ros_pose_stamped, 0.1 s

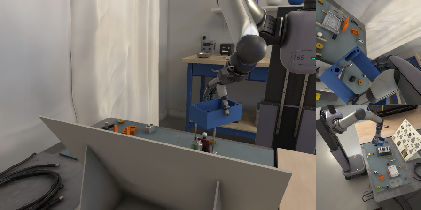R 442 -239 929, -1 1 -100, -59 -81 -1, 81, tips 12 -8 104, 18 88 104, 3 86 105, -11 86 103. Base. Camera 1098 -103 1146, -85 -43 -31, -45 89 0
pose: {position: {x: 0.4424, y: -0.2387, z: 0.9288}, orientation: {x: -0.951, y: 0.310, z: 0.004, w: 0.004}}
gripper: {position: 0.0806}
thumb: {thumb_x: 0.0123, thumb_y: -0.0081, thumb_z: 0.1038}
index: {index_x: 0.0181, index_y: 0.0881, index_z: 0.1041}
middle: {middle_x: 0.0031, middle_y: 0.0865, middle_z: 0.1054}
ring: {ring_x: -0.0107, ring_y: 0.0862, ring_z: 0.1026}
base: {forward: 0.0000, left: 0.0000, turn_left: 0.000}

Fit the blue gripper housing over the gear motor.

pose: {position: {x: 0.4878, y: -0.2678, z: 0.9281}, orientation: {x: -0.993, y: 0.117, z: 0.002, w: 0.002}}
gripper: {position: 0.0680}
thumb: {thumb_x: 0.0126, thumb_y: 0.0187, thumb_z: 0.1066}
index: {index_x: 0.0175, index_y: 0.0714, index_z: 0.1075}
middle: {middle_x: 0.0033, middle_y: 0.0825, middle_z: 0.1056}
ring: {ring_x: -0.0105, ring_y: 0.0819, ring_z: 0.1034}
base: {forward: 0.0000, left: -0.0003, turn_left: 0.000}
